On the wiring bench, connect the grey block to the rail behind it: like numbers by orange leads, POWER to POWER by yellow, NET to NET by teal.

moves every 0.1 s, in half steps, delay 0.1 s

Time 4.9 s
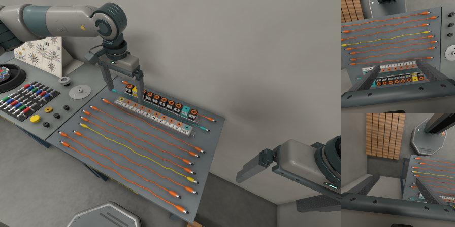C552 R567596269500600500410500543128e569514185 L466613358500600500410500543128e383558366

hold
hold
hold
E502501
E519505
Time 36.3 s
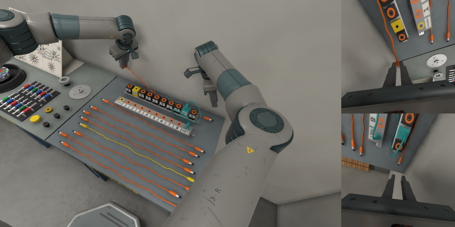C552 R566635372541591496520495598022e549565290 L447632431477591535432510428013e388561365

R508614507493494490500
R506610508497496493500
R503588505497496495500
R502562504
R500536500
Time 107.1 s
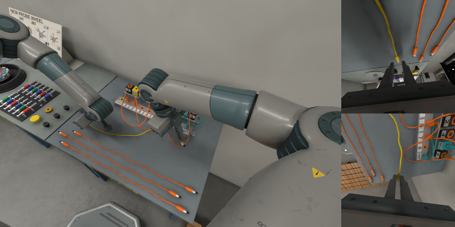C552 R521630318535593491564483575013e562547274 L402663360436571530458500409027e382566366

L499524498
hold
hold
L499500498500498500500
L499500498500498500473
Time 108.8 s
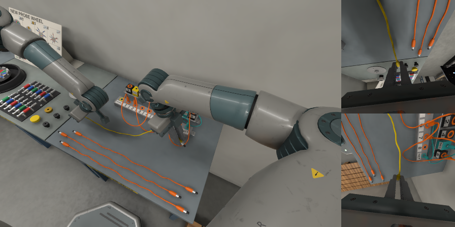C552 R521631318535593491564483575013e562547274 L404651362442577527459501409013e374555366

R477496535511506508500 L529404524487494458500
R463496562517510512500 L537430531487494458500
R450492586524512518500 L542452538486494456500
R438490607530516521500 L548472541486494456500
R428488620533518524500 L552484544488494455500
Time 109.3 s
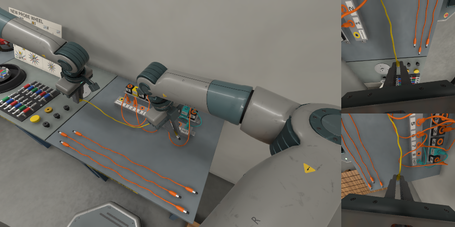C552 R516630328529596497569481570013e560548276 L410632367467593517464504407013e352543363

R425486626536520525500 L554490545488494455500
R424486629537520527500e464520541 L555490547488494455500
R424484629537520527500 L555490547488494455500
R424484629537518527500 L555488547488494455500
R424484629537518527500 L554488545488494455500
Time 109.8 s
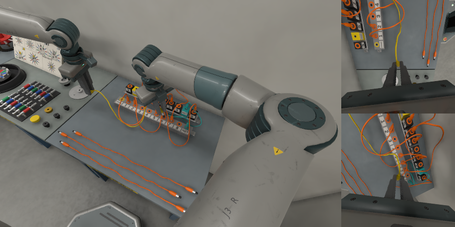C552 R500628354513598517581480554013e553552285 L422630377498600506469505405013e340548361

R426482630539518526500 L555486547488494455500e471536496
R426482630539520526500 L555486547488494455500e479536497
R426480630539520526500 L555484547488494455500e481540498
R426480630539520526500 L554484545488494455500e489544501
R427480627537520527500 L554484545488494455500e488546499
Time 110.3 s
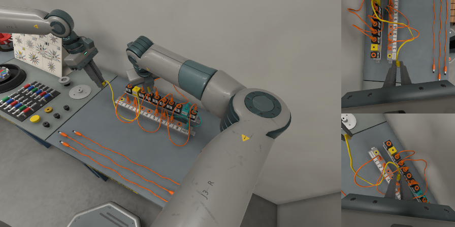C552 R484625382499592540591484538013e544558293 L433628387529596496475504403013e334555360

R431486621537520527500 L552492544488494455500
R435498610536518525500 L547506540488494457500
R443522585533516522500 L540538528489494459500
R452550558529514519500e466570518 L528570513490494460500
R464572532523512516500 L517594503492494469500
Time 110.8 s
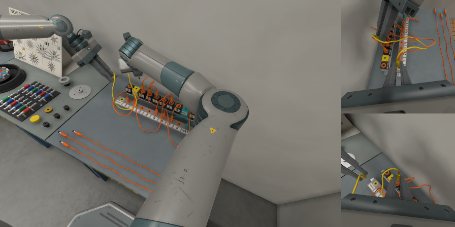C552 R471623405492580560597493523013e533568301 L443627396555583490479502402013e332567360

R475582516519508511500 L508600498493496477500
R486584504 L505594496496498486500
R495576498506502504500 L503582496
R500558496 L503560496
R500540496 L500540496
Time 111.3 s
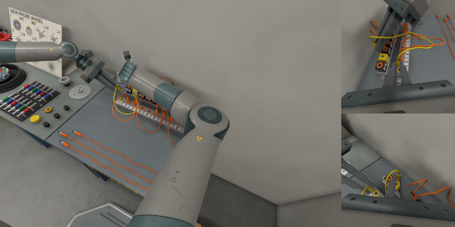C552 R465640412489570571599499516013e530583301 L446648397570570487482500402013e330583358

L500520496
hold
R501500497
hold
hold
hold
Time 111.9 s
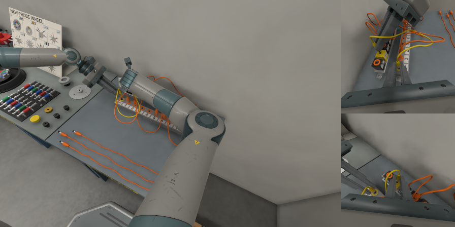C552 R465645412489570571599500515013e529586301 L446653397570570487482500402013e331586357

hold
hold
R502496495 L503496496
hold
hold
hold
R501498497
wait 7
R501502497 L500502496
R503508496 L500508496502498499500
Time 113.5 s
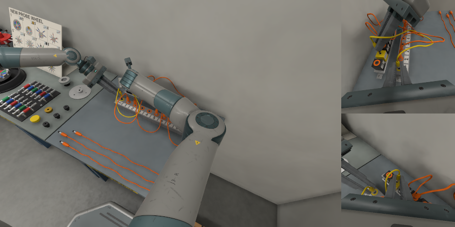C552 R465645411489570571599500515013e530587301 L446653397570570487482500402013e331586357

R503514496 L501514497
R501518497 L501516497
R501520497 L501518497
R500522496 L501520497
R503526496 L501524497
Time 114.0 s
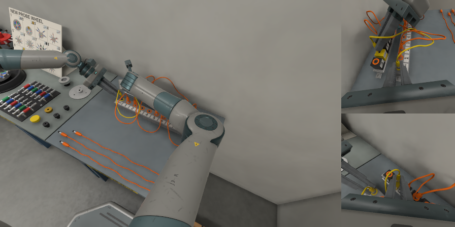C552 R465648411489569571599500516013e529589301 L446656397571570488483501402013e331587357

R503528496 L501526497
L501524497
hold
R503514496e494494505 L501514497
R503504496 L501502497
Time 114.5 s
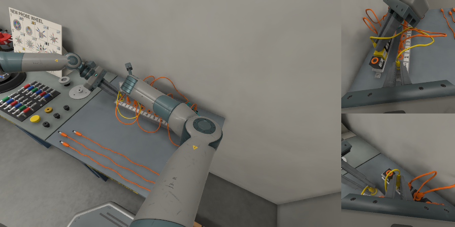C552 R465650411489568572599500516013e529591300 L446658397572569489483501401013e331589357

R503496496 L501496497499500503500
R503492496 L501490497
R505490496
L501488497
hold
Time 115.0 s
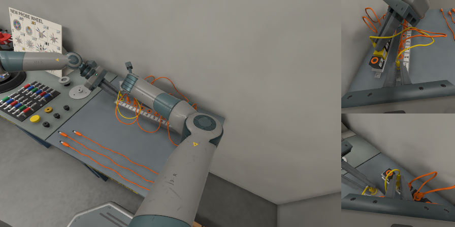C552 R465650412489570571599500516013e529589301 L446658397570570487483500402013e331589357

hold
R500496496500500500500 L500496496
hold
hold
L500496496500500500500
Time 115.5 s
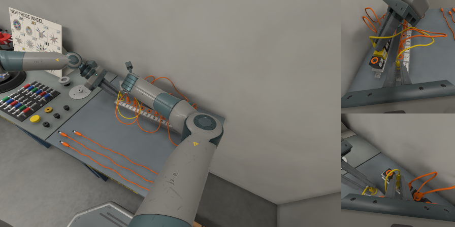C552 R465650412488570571599500516013e529589301 L446658397570570488483500402013e331588357

R500496496500500500510 L500496496500500500512
R502496495500500500509
L500498496
hold
R502488495 L497490499
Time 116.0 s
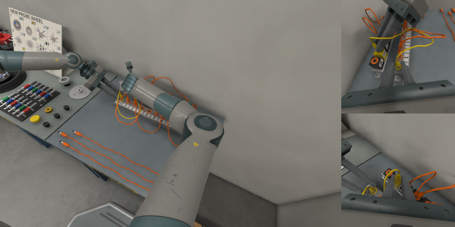C552 R465650411488570571599500516022e529589301 L446658397570570488483500402025e331588357

R504464485500502500500 L489466501
R509436472499500498500 L479434499501500502500
R520412453492496493500 L473402490504502509500
R530404437483492488500 L472382478507502519500
R540402426476486482500e539394488 L477374466508504527500
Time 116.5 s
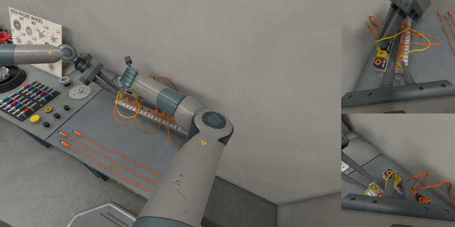C552 R467640406489571569599498517022e533584300 L443647397569572488482501402025e328583357

R548414415470482479500e539390484 L480382458510504535500
R556428407467480476500 L480398452512506539500
R561448396464480475505 L475424448512506539500
R565470385464480475500 L470452446512506539500
R569488375464480475500 L465478444510506540500
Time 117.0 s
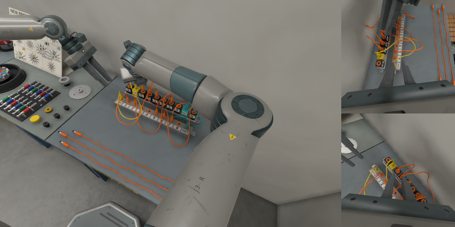C552 R478624388494585552595488530027e542563295 L438625388549587493479504402025e327564358

R570502367464480475500 L461496441511506541500e528448507
R572510362464480475500e542462458 L457508441511504541500
R575514359463480473500 L457512441513504541500
R575514359465480472500 L455514442512506539500
R575516359463482473500 L455514442512506539500
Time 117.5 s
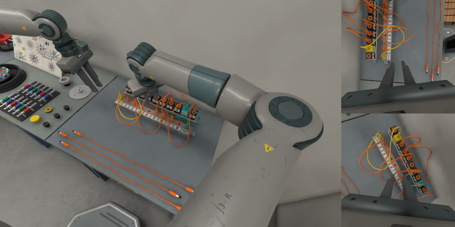C552 R492625361505595530586481547027e552553286 L429626376522598499474505404025e331553358

R576516360464482475500 L455512442512506539500
R576514360464482475500 L455512442513504541500
R577512360464480475500 L457510441513504541500
R576510360463480473500e529482462 L457510441513504541500
R576512360463480473500e525482464 L456508444512506539500
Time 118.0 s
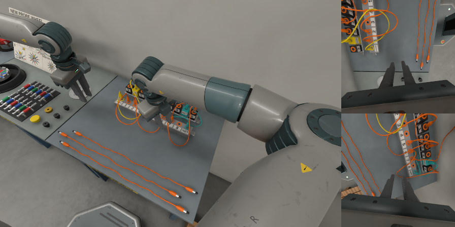C552 R508628332521598508574479563027e560549277 L420629364494600508469506405025e338548360

R574510361463480473500 L456508444510506540500
R573514364464482475500 L456514444510504540500e579482513
R572522371466482474500 L459522446512504539500
R566538383466482474500 L461536450513504541500
R559556395465480472500 L465554454512506539500
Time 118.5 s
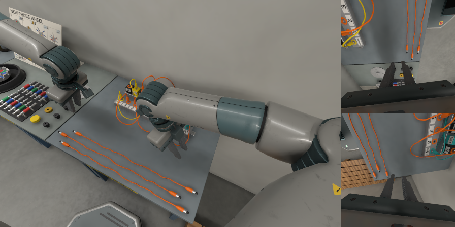C552 R522631307537593491562483576027e566547268 L411631354470594516465505407025e353543363

R548576409463480473500 L470574461512506539500
R539594424464480475500e481568540 L476594467512506539500
R532604436467482476500e476578547 L480602472511504537500
R527598450472484478500e471580547 L484598476509504533500
R519584460478488482500e471570542 L489582481507504525500
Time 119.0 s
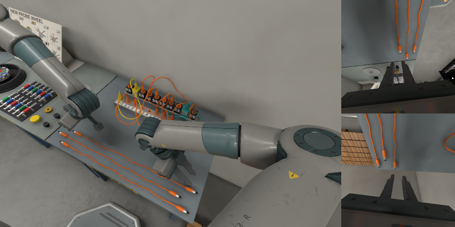C552 R533650288557578474547495588027e564558273 L405650346443578526460501408025e377555366

R513560472485490487500 L491560485506502517500
R507538481489494492500 L495538489504502509500
L497520493
R500506496
R498500496
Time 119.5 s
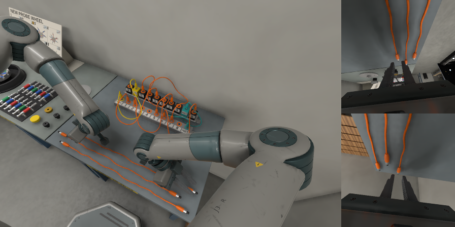C552 R536660283564571470542500591027e560568279 L404660343436571529458500409025e389567365

L497498499500500500500
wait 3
L497500499
R497500499 L498500501
hold
L498500501
R498498501
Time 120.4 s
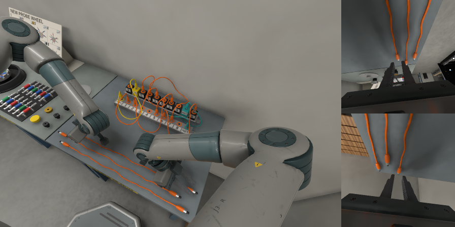C552 R535661283564571470542500591027e560568279 L404661344436571529458500409025e389567365

hold
hold
R499508498 L499508498
R499518498 L496518497
R500530496 L496530497
R501534497 L497536499501500502500
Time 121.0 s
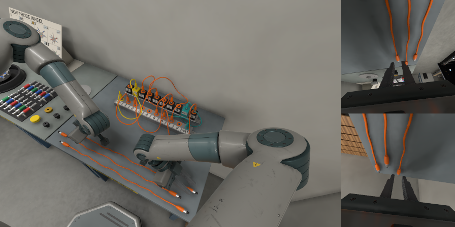C552 R535663283564571470542500591027e560569279 L403663344436571529459500409025e389568365

R501530497 L497532499
R501522497 L499524498
R499512498
hold
hold
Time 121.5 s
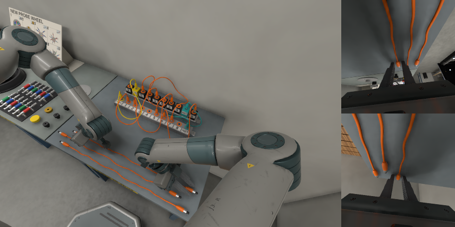C552 R536668283564571470542500591027e559574279 L403668344435570530459500409025e390573365

R499500498501498502473 L499500498499500498475
hold
R499500498
hold
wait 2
R499476498 L497476499
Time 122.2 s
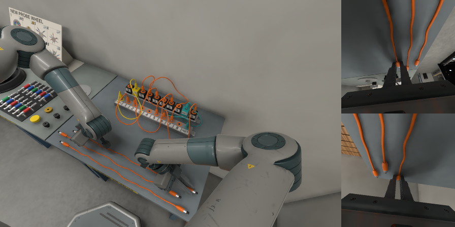C552 R536668283564571471541500591013e559574279 L403668344436571529459500409013e390573365

R497448499 L497450499e493458503
R493412508505502506500 L503414505498500492500
R486390518510504513500 L507390510495498485500
R478378528515504522500 L514378520493496475500
R470380540518506529500e532402445 L517378527489496468500
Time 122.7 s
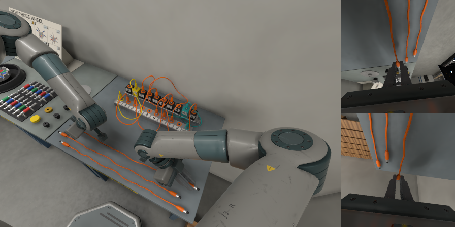C552 R535657285561574472542499591013e562565276 L404657345439574529458501409013e385563366

R461390554521506534500 L525390539488494461500
R456406567522506536500 L532404549487494459500
R448426582524506537500 L542424560487494458500
R443446595525506539500 L549442572486494456500e399474483
R437466610526506541500 L556462582488494455500
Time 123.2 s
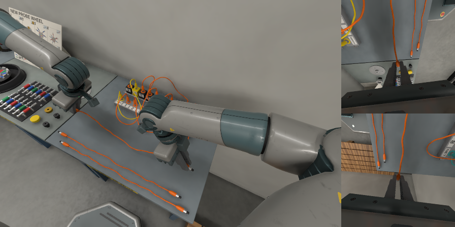C552 R526634298538591484547496588013e568548266 L411634355462591518463503407013e361545364

R433480620526506541500 L561474591488494455500
R431488625528506540500e492518517 L564482594488494455500
R427492627528506540500e489520523 L568484596487496453500
R427492627528506540500 L568484596489494452500
R427490627528506540500 L568484596489494452500
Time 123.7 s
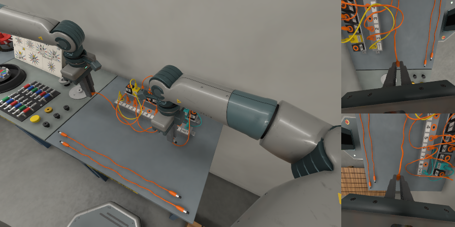C552 R511630324510600500552495585013e567549267 L424628374493600506469504405013e346547362

R428488629529506542500 L568484596489494452500
R428490629529506542500 L568482596489494452500
R428490629529506542500 L568482596487494453500e505542506
R428488629528508540500 L568482596487494453500e518542509
R427486627528508540500 L570480597487494453500
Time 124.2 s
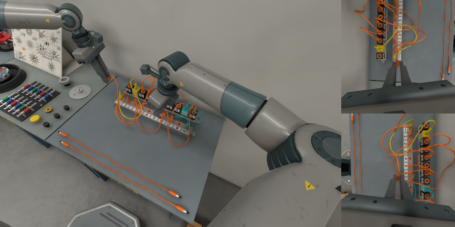C552 R498628349484597517557495582013e564557273 L437625393523597498474504404013e342555362

R429488626528508540500 L569480596489492454500
R432498618528506540500 L563488587489492454500
R437512605528506540500 L557502575488492457500
R445544579526506536500e482592513 L543530553489494459500
R454576553522506534500e488602499 L532556529489494463500
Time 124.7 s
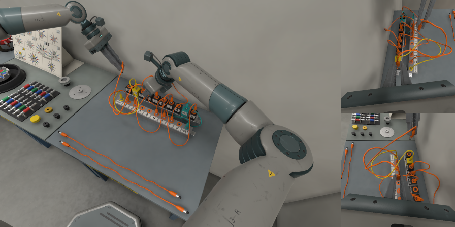C552 R483626375458584535561498579013e559570280 L450622412553584491479502402013e348565365

R465596530519506526500 L519578511493496470500
R475602512514504520500 L509584500493496477500
R486596502 L505582496
R493584499 L502574495
R496562497 L502556495
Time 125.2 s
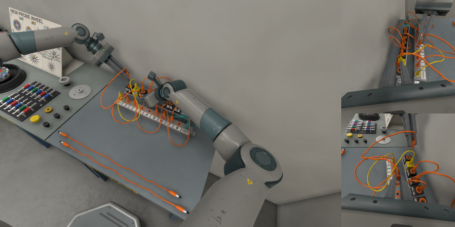C552 R476646383445570546564500577013e557589279 L455638417570570487482500402013e348581364

R498542496501500502500 L500538496
R500522496 L501520497
L501508497
hold
R501498497
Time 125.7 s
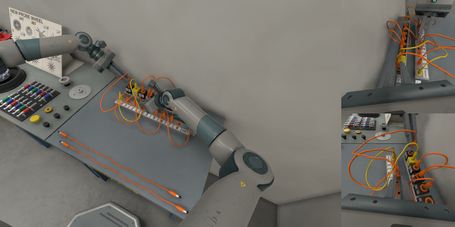C552 R476653383445569546564500577013e555595278 L455645416570570487482500402013e349586363

hold
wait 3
R500496496 L502496495
hold
hold
R501498497
